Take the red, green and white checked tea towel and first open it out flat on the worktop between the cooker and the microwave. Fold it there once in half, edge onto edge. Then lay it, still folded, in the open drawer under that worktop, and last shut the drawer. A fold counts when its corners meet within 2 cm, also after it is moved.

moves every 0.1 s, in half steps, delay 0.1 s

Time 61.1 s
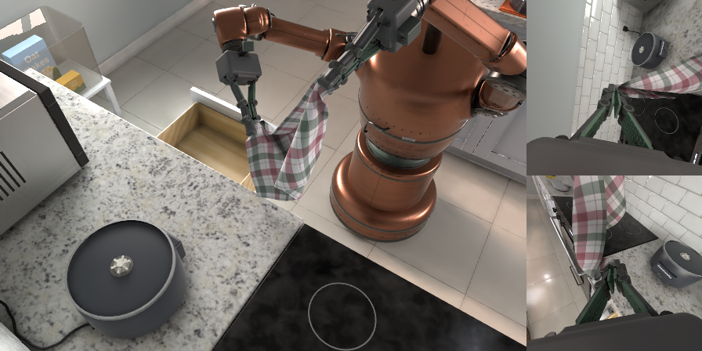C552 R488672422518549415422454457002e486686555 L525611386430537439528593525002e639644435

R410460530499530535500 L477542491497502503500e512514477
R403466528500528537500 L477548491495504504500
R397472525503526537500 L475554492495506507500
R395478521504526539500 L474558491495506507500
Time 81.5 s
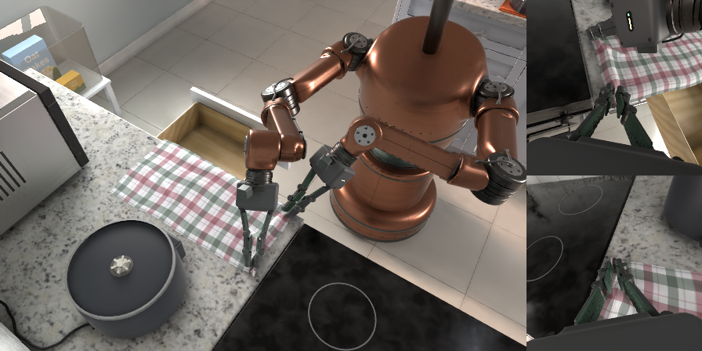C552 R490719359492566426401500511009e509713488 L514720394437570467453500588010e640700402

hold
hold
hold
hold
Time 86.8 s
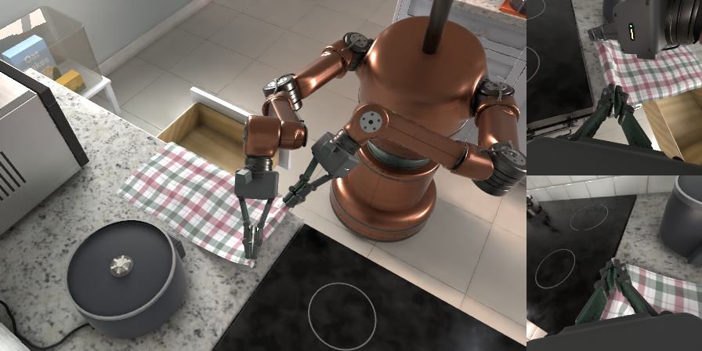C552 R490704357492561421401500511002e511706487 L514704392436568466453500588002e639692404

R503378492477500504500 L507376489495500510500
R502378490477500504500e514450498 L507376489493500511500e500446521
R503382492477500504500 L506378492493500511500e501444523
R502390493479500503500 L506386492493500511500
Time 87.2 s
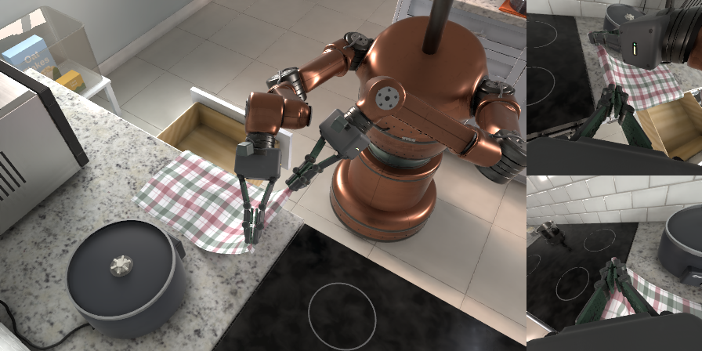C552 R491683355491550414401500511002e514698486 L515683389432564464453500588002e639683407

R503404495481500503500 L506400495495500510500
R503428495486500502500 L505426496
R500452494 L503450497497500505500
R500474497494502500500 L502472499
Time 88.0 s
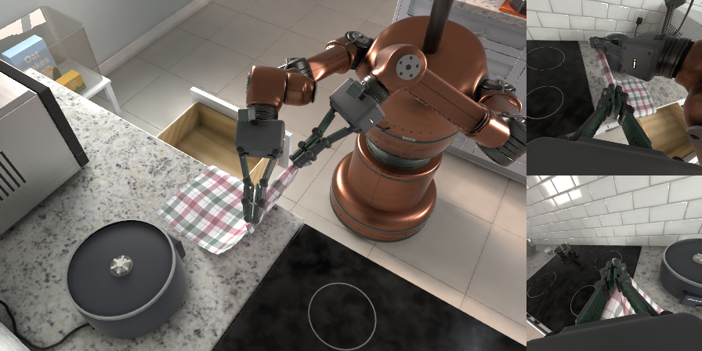C552 R491662354490538408401501511002e518689485 L516661388428557461453500588002e638674411

hold
hold
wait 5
R503500497498500501500
R508500494 L504498499
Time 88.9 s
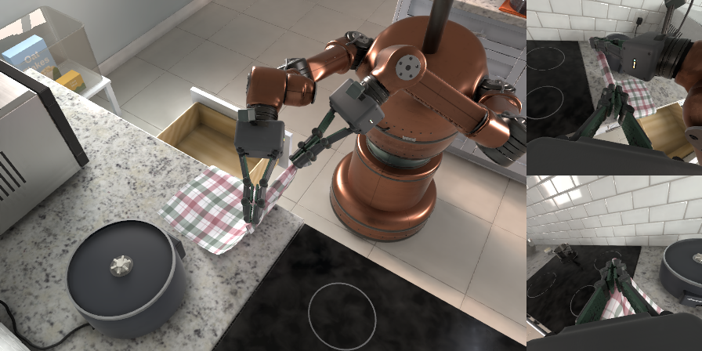C552 R491662354490538408401501511002e518689485 L516661388428557461453500588002e638674411

R515500487496500501500 L506498495
R523500481496500501500 L508498491
R527500477494500502500 L509500489
R526500475494500502500 L509500489
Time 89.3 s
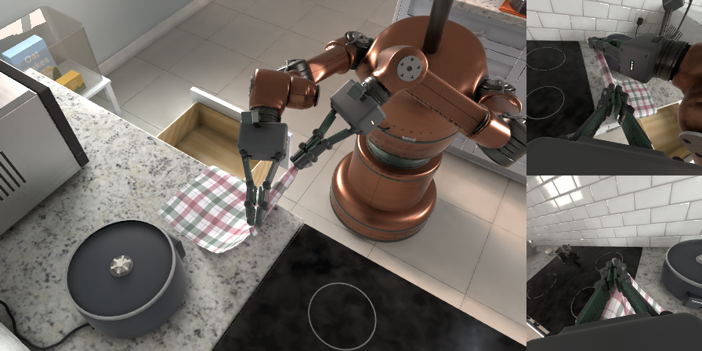C552 R493662352490536407401500511002e519690484 L517661387428557461453500588002e638675411

R520498480 L509498492
R514500488496500501500 L506498495
R508498494
hold
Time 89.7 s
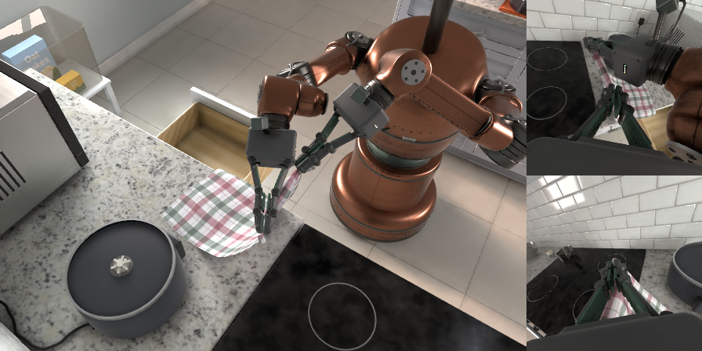C552 R497662349490534406401500511002e521691482 L518662384428557461453500588002e639675410

R502498499499500498500
L503496503
hold
hold
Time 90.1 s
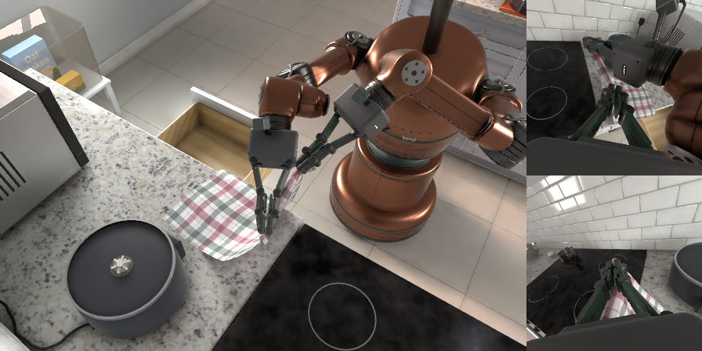C552 R498662348490533406401500511002e521691482 L518662384428557461453500588002e639675410

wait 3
R491502505 L497500505
R479506513500502500500 L492504509500502500500
R461514525503504500500 L483512514
R445522534503506500500 L474520519500504500500
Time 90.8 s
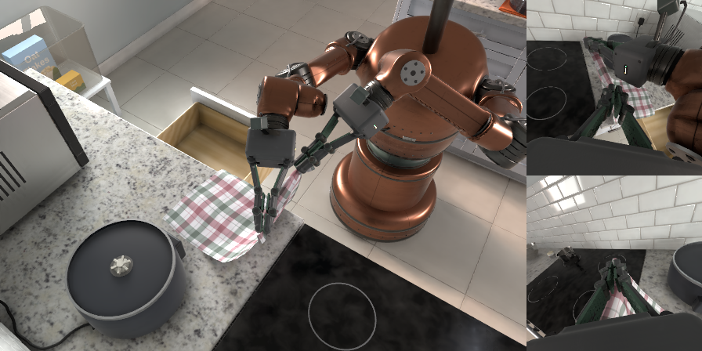C552 R496663350489533406401500511002e520692483 L517662385427557462453500588002e639675410

R428530545504506499500 L464530526502506499500
R419540553507506499500 L456540532502506499500
R416552556509506498500e444528545 L450552537502506499500e473520505
R419562556512506498500 L443562544500506500500e473524505
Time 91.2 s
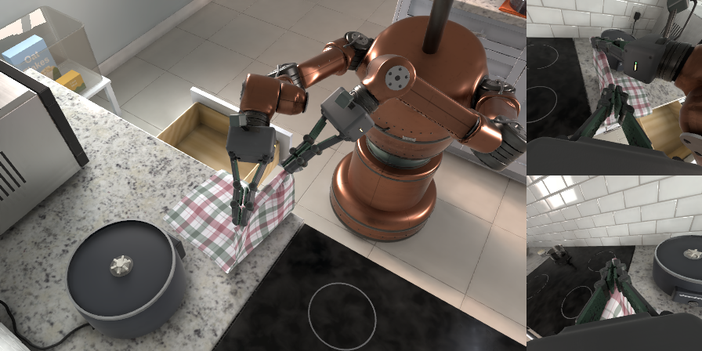C552 R484668357486536408401500515002e513696488 L510668389427558464456500590002e635678411

R423572555514508498500 L438572548500508500500
R425580554514506498500 L434580551502508499500
R429582553516506497500 L433584554502508499500
R429584553516506497500 L433584554500508497500
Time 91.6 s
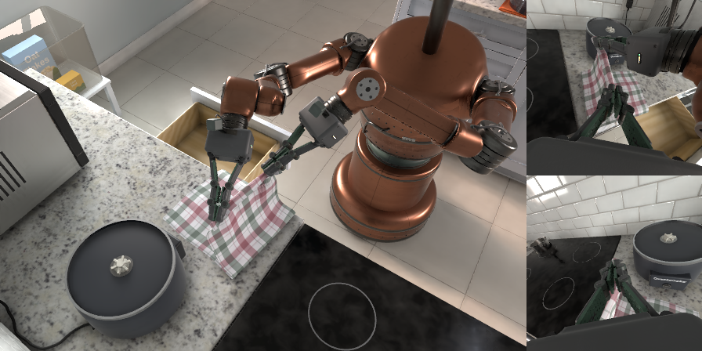C552 R470681367483543411402500519002e504702496 L499681397426558467460500592002e629682412

R432584550516508497500 L433584554500510497500
R435584550516508497500 L436582552500510497500
R435580547513508497500 L438584550502508496500
R438580548513508497500 L439580549503508497500e455532525
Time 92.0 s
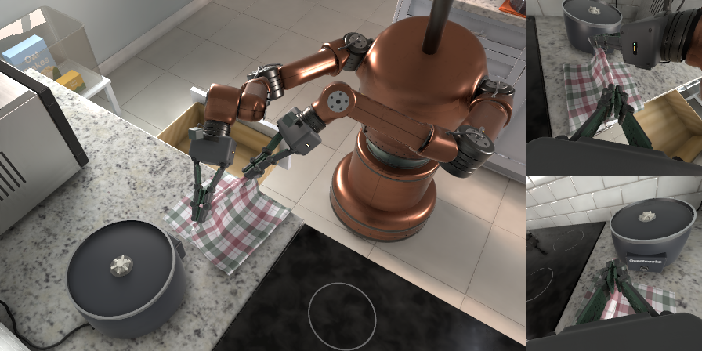C552 R458696375480552417403500523002e498708502 L487696406425560471465500594002e620690415

R441574545513508497500 L444574548502508496500
R445568544513506497500 L447568545500508497500
R452558539512504498500 L453558540500506497500
R456550535510504497500 L457550536502506496500
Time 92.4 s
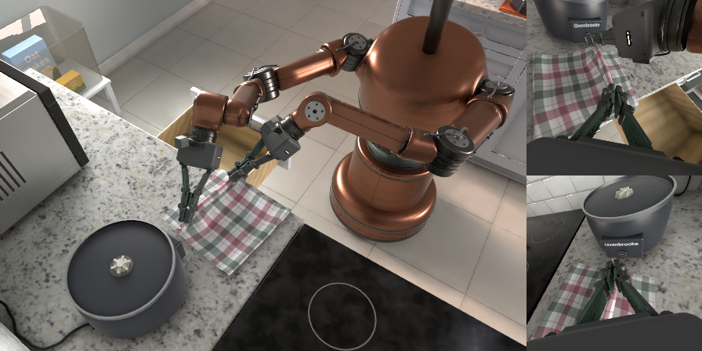C552 R448709383478558422404500527002e495713507 L477709414425562476469500595002e612695420

R464538528509504498500 L465538533502506496500
R473528523 L472528526
R480518517504502499500 L482518518500504497500
R486512512 L488512513
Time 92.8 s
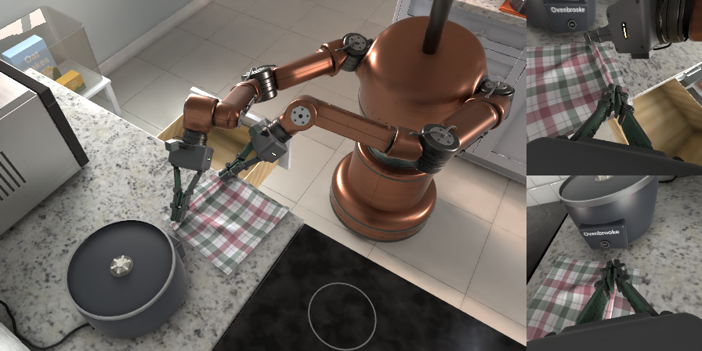C552 R442716388477562425404500529002e493714509 L471716419426564478472500596002e606698425

R492504506 L495506507
hold
hold
L501498502
hold
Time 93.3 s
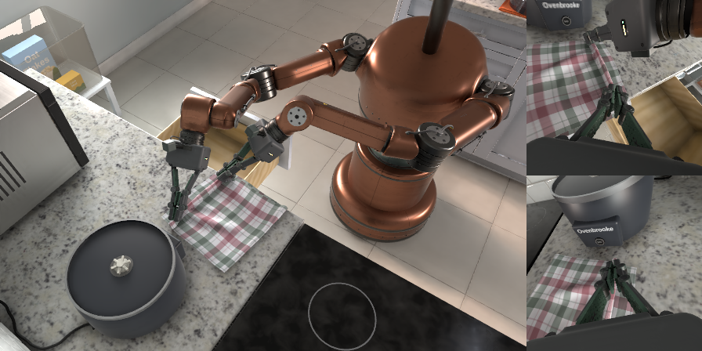C552 R440717389477563426404500529002e493715510 L469717420426564479473500596002e604699427

R502498499
R506492495 L507490496
R511484491498500501500 L515482493500498503500
R520468483494498502500 L527466482500496503500
R530454477493498504500 L539454475500494506500
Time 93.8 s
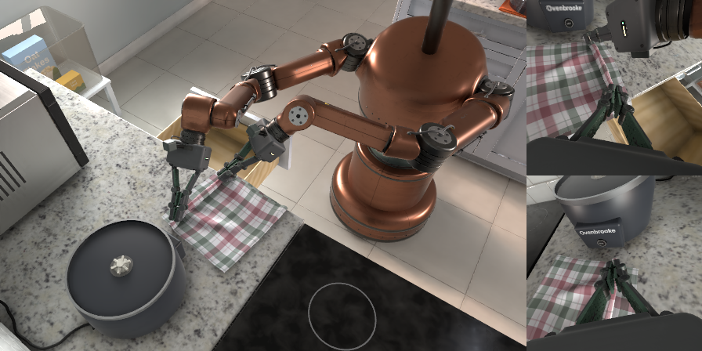C552 R441715388477562425404500529002e493714509 L471715419426564478472500596002e605699426

R541438468490498503500e508478488 L548436464500494506500e544470465
R550424460488496505500 L557426459500494506500
R560414454485496505500 L565414453498494504500
R566408449484496506500 L569408452498494504500
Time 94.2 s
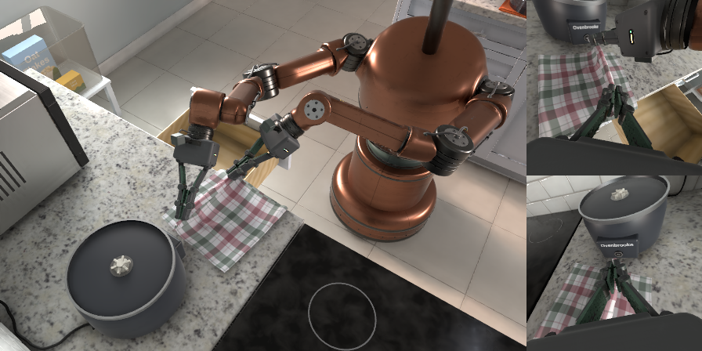C552 R449705382478557421404500527002e494711507 L479704413425561475468500595002e612695421

R571408445483496504500 L571408447500494503500
R573408443483496504500 L575408444500494503500
R576412441483496504500 L580412442e559458473
R580416440483496504500 L581416441498496501500e560460475
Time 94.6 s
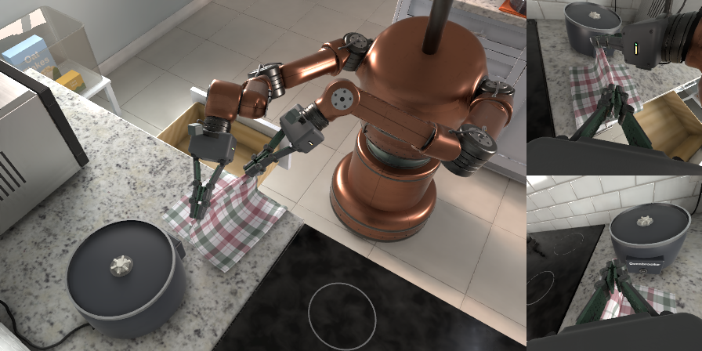C552 R461689373479549416403500525002e499706501 L492689403424559471464500593002e621688415

R583420437483496504500 L583420440498496501500e564462477
R583426437483496504500 L583426440
R576442441485498505500 L580440442501496502500
R571460447488498505500 L572460449
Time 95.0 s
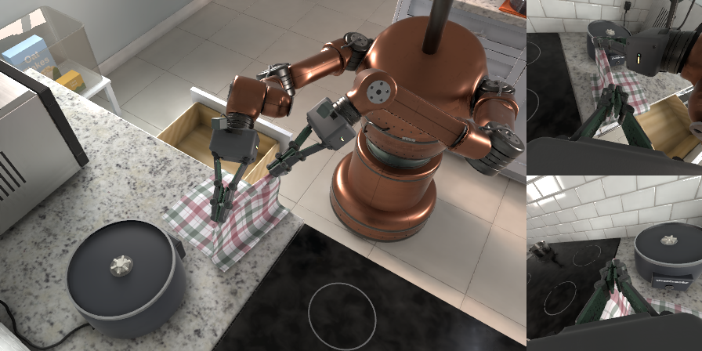C552 R475675362480540411402501522002e506701493 L506675392424558469462500593002e632682411

R553492460 L554490462500498500500
R533516471 L535516473
R505534490502502499500 L509532495
R481542508504502499500 L485540513500502500500
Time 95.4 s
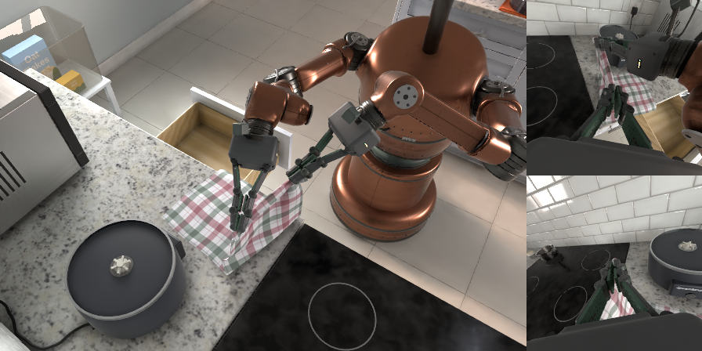C552 R485674356480537409402500521002e511700488 L515673385424557468461500592002e641682407

R460546527509502498500 L462548532502504499500
R444554540512504498500 L447556543
R434562546513504497500e463520537 L435566550500504497500e458522512
R429570550513504497500e460522539 L432572556500506497500
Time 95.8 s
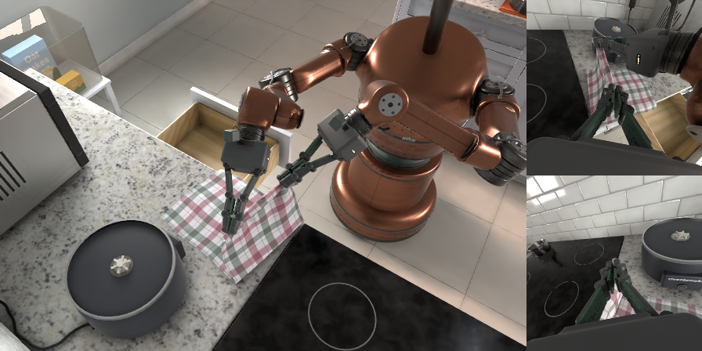C552 R478682360479542412403500523002e508704491 L508682390424558469463500593002e638686406

R425574554515504495500 L427572560
R425574556515504495500 L427574562502506499500
R426572555516506497500 L427572562502506499500
R426572555514506498500 L430574560502506496500
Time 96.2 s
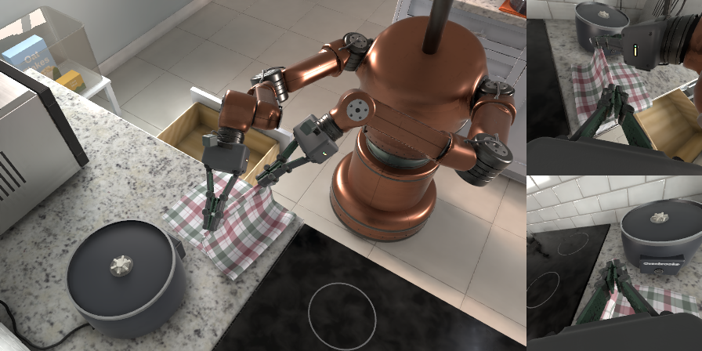C552 R466695369478550416403501525002e501708498 L496694399424558472465500594002e629691409

R429568553513504497500 L430572560502506496500
R429566555513504497500 L432568558502506496500
R435560550512504495500 L436562555502508496500
R441554548510504497500 L443556551502508496500e452516536
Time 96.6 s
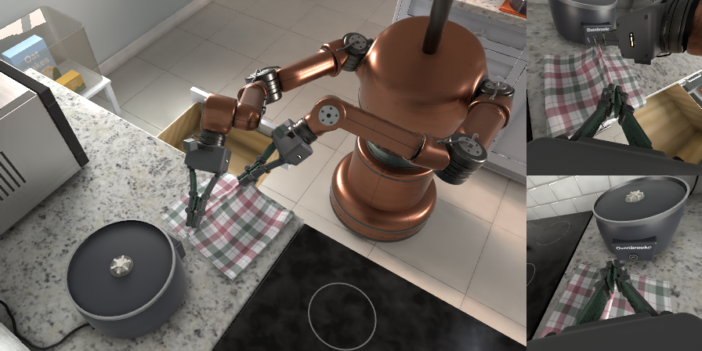C552 R453707379477557421404500528002e496712504 L483707409425561475469500595002e619696415

R452544539509504498500 L453544543502506496500
R459534535507504499500 L462534538502506496500
R467524529506504500500 L468526533
R471520525504504499500 L472520529502504496500
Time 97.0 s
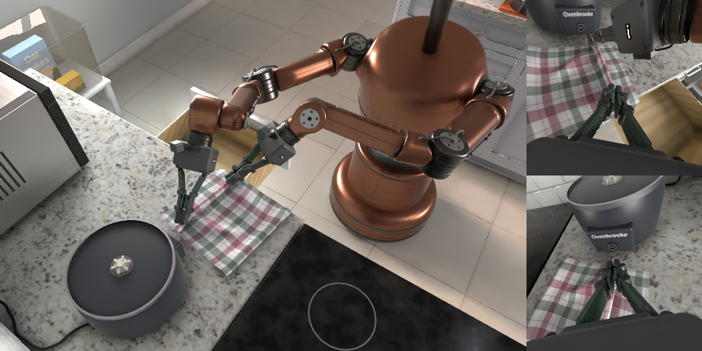C552 R445714385476561424405500530002e494714508 L475714416425563478472500596002e611698421

R479516518504502499500 L478516524500504497500
R485510513 L484510519
R491504508
R495502504
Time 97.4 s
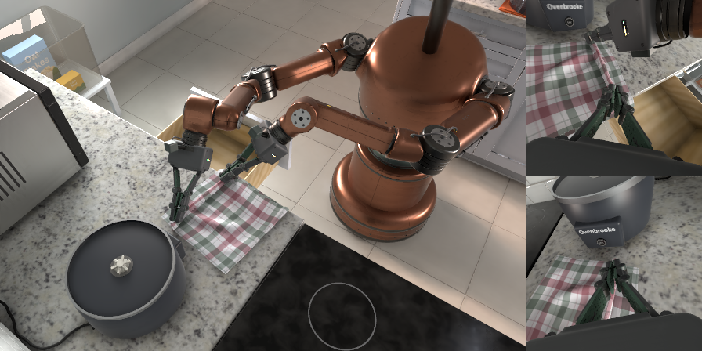C552 R441717388476563426405500531002e493715509 L471717419426564480474500597002e607699425

hold
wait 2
R505490496498500501500 L507494499
R511480491497498503500 L515482493501498502500
R524460482494496502500 L528462484500494503500
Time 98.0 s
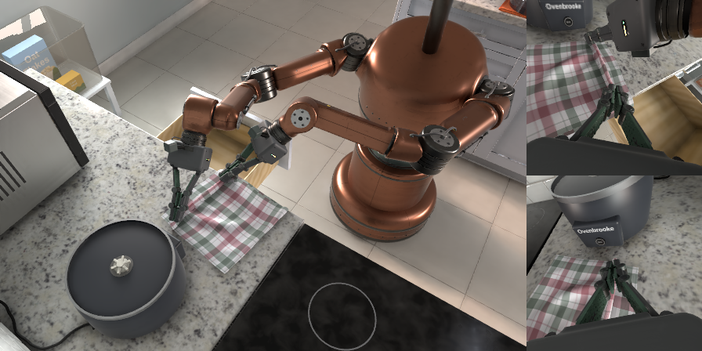C552 R441717389476563426405500531002e493715510 L471717419426564480474500597002e606699425

R536444474490496503500e503480492 L542446475498492504500
R548428464487496503500 L552428466498492504500
R556418458485494505500 L560418457500492506500e550462466
R564408448485494505500 L568410450500492506500e557458465
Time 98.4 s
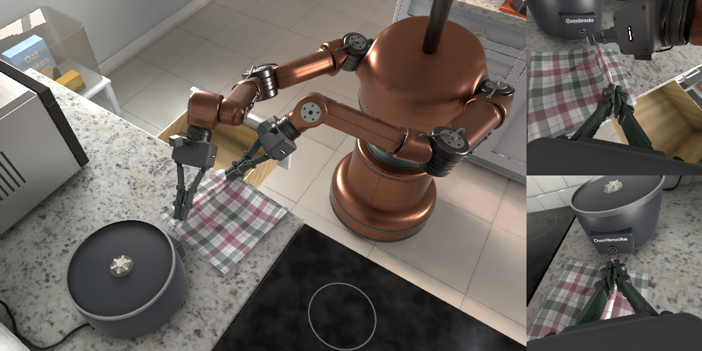C552 R446708385477559423404500529002e494712508 L477708415425562476470500595002e611696421

R568404444484494506500 L572404446498492504500e558456469
R574404442484496506500 L575404444500494503500e558458472
R577408439481496506500 L578408441500494503500e559458473
R580416437481496506500 L583416440
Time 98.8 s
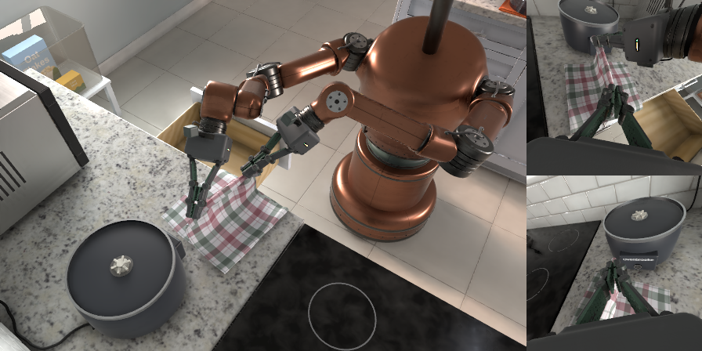C552 R458692376479551417403500525002e498706502 L489692405424559472465500594002e621689415

R585424433483496504500 L587422436498496501500
R586428434483496504500 L587428436498496501500
R585438436483496504500 L584436439
R573462443487498503500 L574460445500498500500
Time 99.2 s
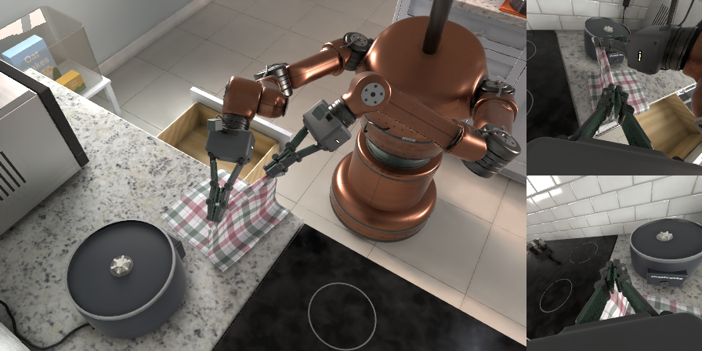C552 R473678364480542412403500522002e505701494 L504678394424557469463500593002e633683410

R556490455 L559488458
R528518474 L531518478
R499536496503502500500 L503538500e514516488
R467552520507504499500 L470552526502502499500e490520498
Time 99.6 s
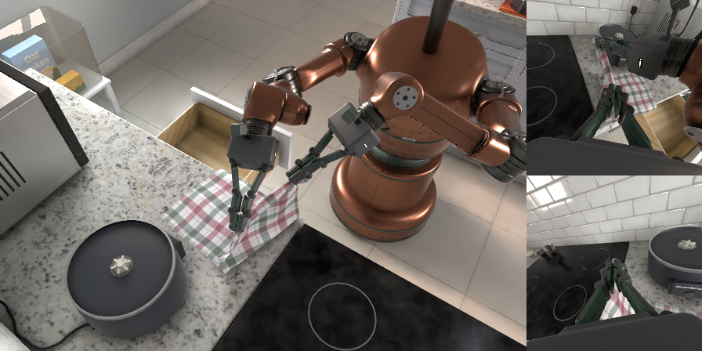C552 R484674356480537409402500521002e510701489 L515674385424557468462500592002e641684406

R444560540512504498500 L448562544502504499500e470522505
R431570551513504497500 L433572557502506499500
R422576556516504497500 L426578561500506497500
R419582559517506496500e461522544 L421582565500506497500
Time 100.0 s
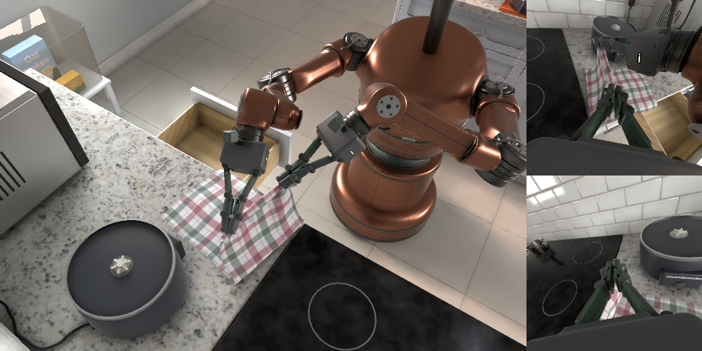C552 R477684361479543412403500523002e506706493 L508684391424558470463500593002e638687406

R419582559517506496500 L421584565502506496500
R420580560517506496500 L422582566502506496500
R422578559515504495500 L424578565502508496500
R425576556515506495500 L427576562502508496500e439528534
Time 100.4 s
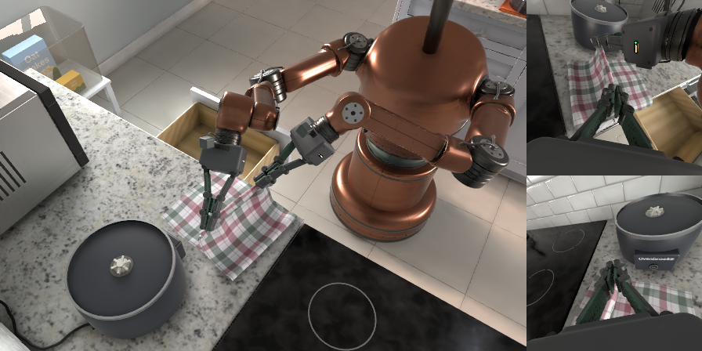C552 R463698371478552418404500526002e499710500 L494698401424559473466500594002e627693410

R429570555513506497500 L432572558502508496500e443524535
R439558549512504498500 L440562553502508496500
R447546543512504498500 L449548548502506496500
R457536536 L458536541502506496500
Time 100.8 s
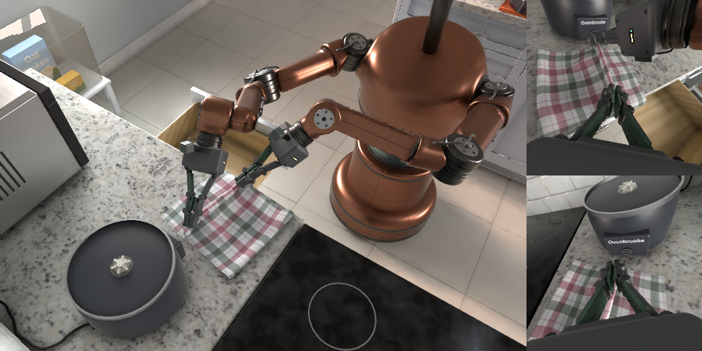C552 R451711381477559423404500529002e495714506 L482711411425562477471500596002e616698416

R465526530507504499500 L466528534502506496500
R474520522 L477520525
R483512514 L484514519502504496500
R491506508 L493508511
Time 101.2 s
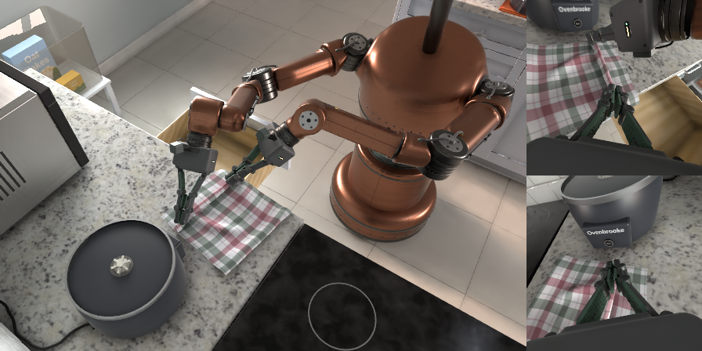C552 R444716386476562426405500531002e493715509 L475716416426564479473500596002e610700421

hold
hold
hold
R498498501500502500514 L501500504500500500514
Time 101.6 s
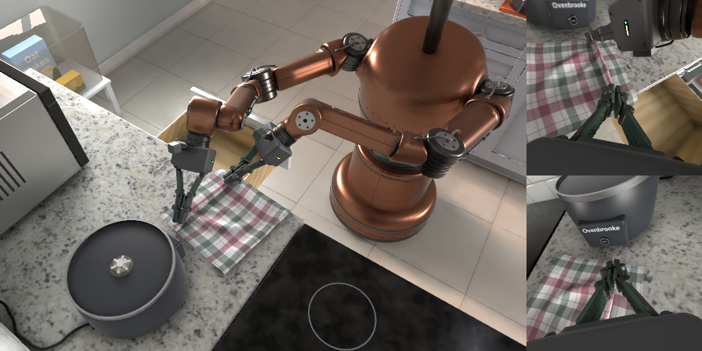C552 R443717387476563426405500531002e493715509 L474717417426564480474500597002e609700422

R498496501 L501496504
R500488500500500500500 L501490502
R503480497 L503480497
R512468492500500500500 L509470492
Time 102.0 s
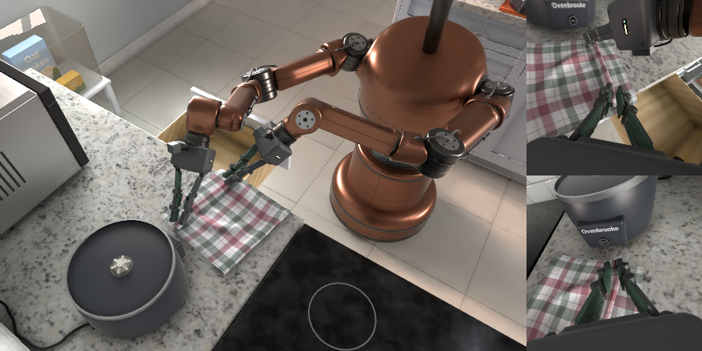C552 R443717387475563426405500532017e493715509 L474716418426564480474500597016e609699422

R522464486 L518464484
R540476473500502500500 L534478469500496503500
R552496466498504501500 L542498459500494503500
R548522473498504501500 L536524462500494503500e538516462
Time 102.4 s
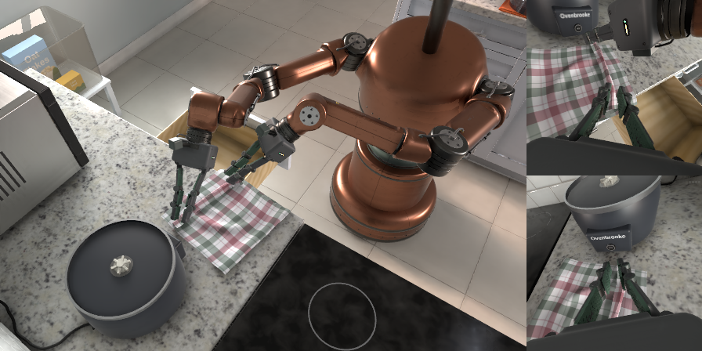C552 R446711385476563426405500532016e495711506 L477711415426564480474500596017e611697421

R529536488498504501500 L520536477500494503500
R504536507498504501500e485526523 L501536502
R487526519497504500500 L486526517500494503500
R472514526 L475514529500494503500
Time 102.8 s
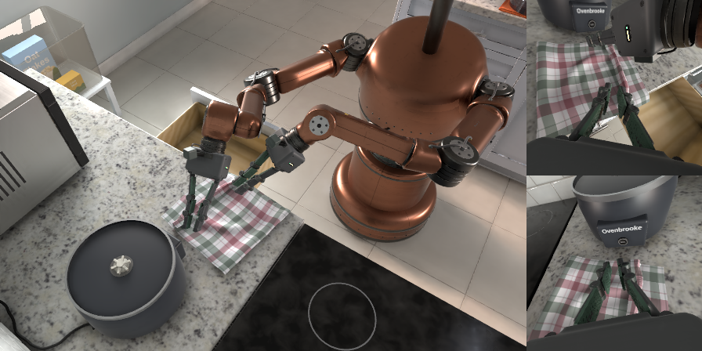C552 R452716382473562426406500534016e495716506 L481716410426563477470500595017e616701416

R465504533499504498500 L470506539498494501500
R462500535500504500500 L467500541497494503500
R460500537498504501500 L468498543497494503500
R460498534498504501500 L468500543498494504500
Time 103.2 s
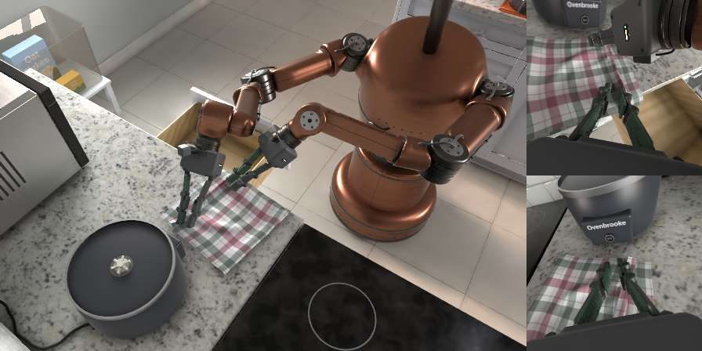C552 R447718387471562427407500537016e492718511 L476718416426562474467500594017e611702420

R460500534 L468500543500494503500
R459500529500504500500 L473500542500494503500
R458500525498504501500 L477498544500494503500e470494533
R456500514498504501500 L485500544498494504500e477494525
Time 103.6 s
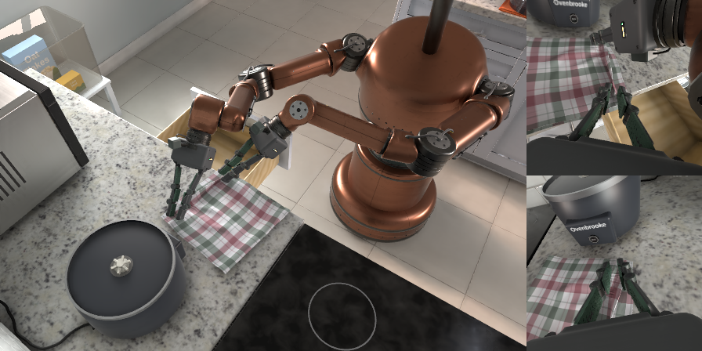C552 R439718393470561427408500538016e490718515 L471719424426560471463500593017e605702426

R457500505498504501500 L494500545498494504500
R459498493 L506500544
R464494486 L515494540
R471480485 L518480530
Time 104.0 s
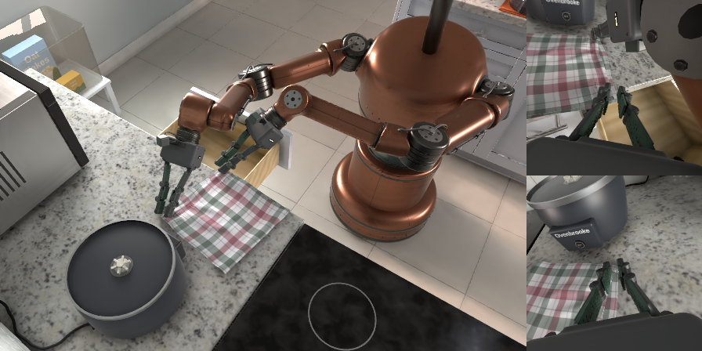C552 R431719394468560427409500540016e490717514 L469719432426559468460500592017e602701430

R484464490500500503500 L515466521499500498500
R498454507502494509500 L516456507493502495500
R512454526505488515500 L521456497488508492500
R523462546508480522500 L531466484481512487500
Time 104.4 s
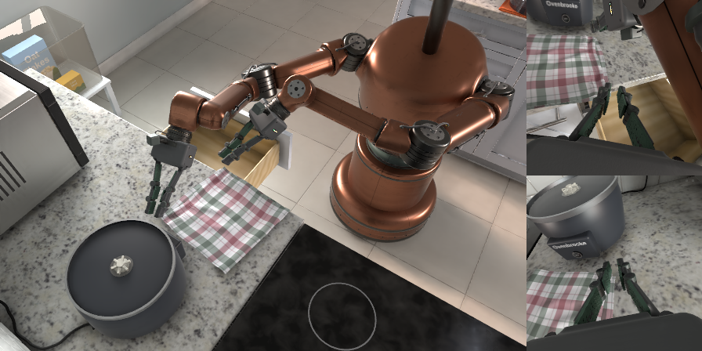C552 R428714392468560427408499539016e493712509 L471714436426559467460501592017e602699430

R530472556512474526500 L537478479476514484500e523466483
R535478562513472531500 L540482476472516482500e530466480
R536480564513470531500 L540484476472516482500e528466481
R537480565513470531500e472498584 L542484475472516482500
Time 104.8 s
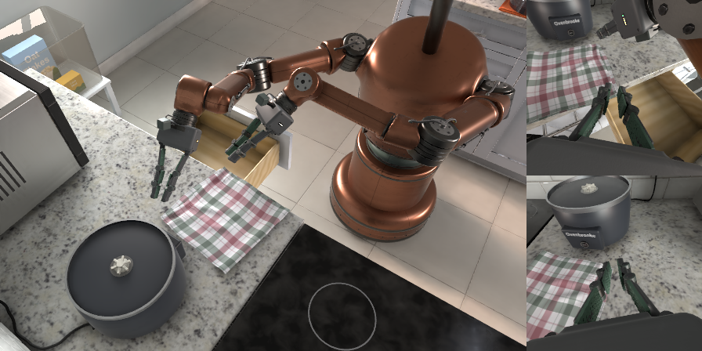C552 R432708401468560426405482526016e488713520 L477709433429560465468517593017e606693427

R537480565513468531500 L540486476472516482500
R537480565513468531500 L540486476472516482500
R537480565515468530500 L542484475472516482500
R536480564515468530500 L540484476472516482500
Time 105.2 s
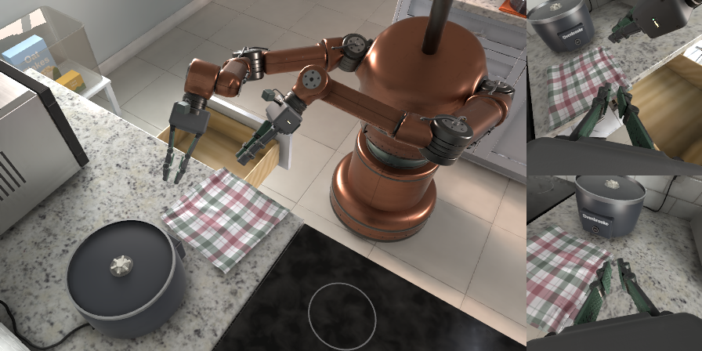C552 R438705413470559425408462507016e483712535 L484707428431561461481536591017e611688424

R535482562513470528500 L539486478474514482500
R530486551509476523500 L531488481479512484500
R521488537507482518500 L522492486484510490500
R513494521 L513494491490506495500
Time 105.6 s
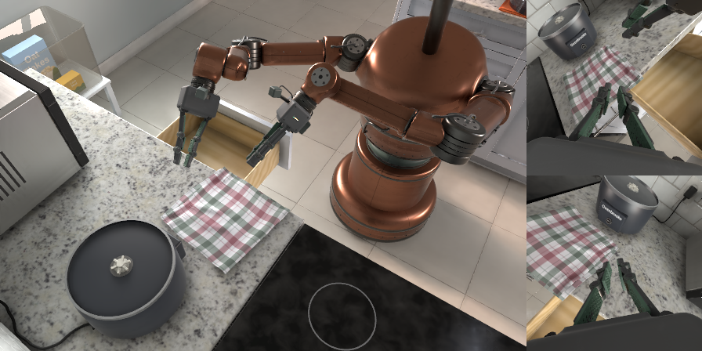C552 R444702424473560425416447488016e481711547 L491705424434562457493552585017e616684421

hold
hold
hold
hold
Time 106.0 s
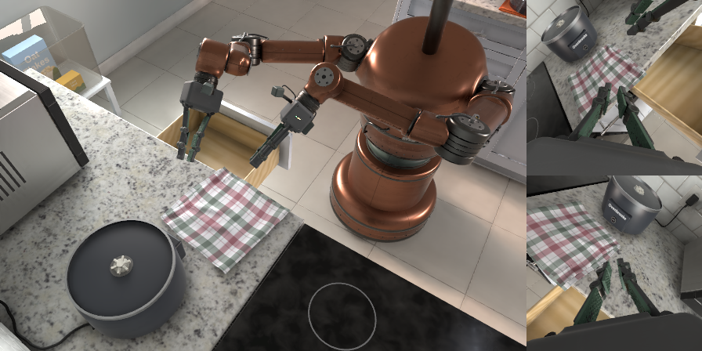C552 R446702426474560424419443483016e481710550 L492704423434561456497556583017e617683420

R501500492499504496500
R499502483497508490500
R494508468494518481500
R492510457491524474500
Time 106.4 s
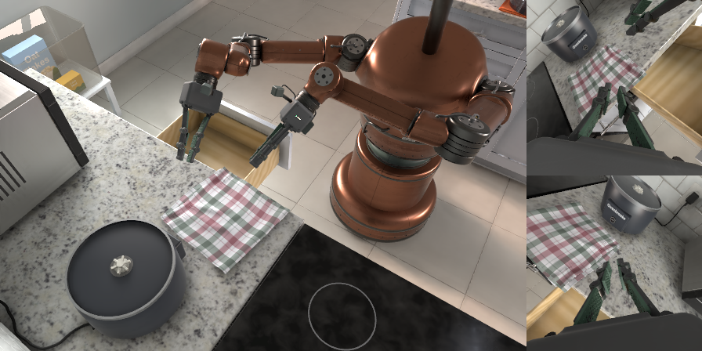C552 R445702425474560425417445485016e481710548 L492704423434561456497556583017e617683420

R491512450487528469500
R491514447486530468500
R490514445486532468500
R490514445487532466500
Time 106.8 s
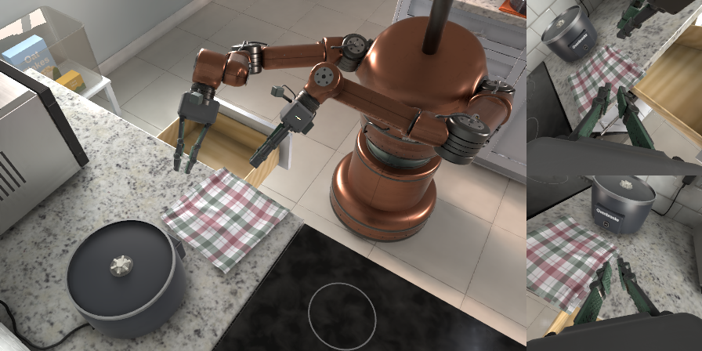C552 R444704417473560425408461502016e482712539 L492704423434561456497556583017e617683420

R490514445488532468500
R490518445487530469500
R492526438487530469500
R493534433487530472500
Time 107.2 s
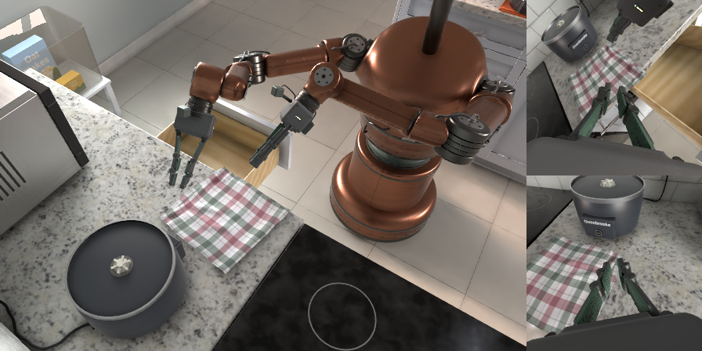C552 R442707407471560426404481523016e485714528 L492704423434561456497556583017e617683420

R497542434489526478500e522514442
R499544446491522484500e518514456
R498538467
R498534486
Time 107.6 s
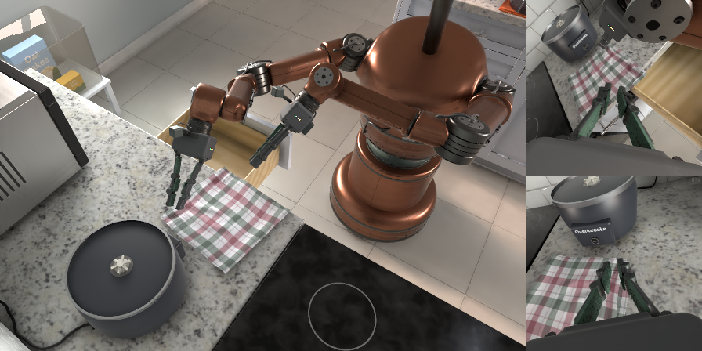C552 R441714395468560427408498538016e489717518 L492704423434561456497556583017e617683420

R497526490
R494516490500500500500
R491508484
R490500482
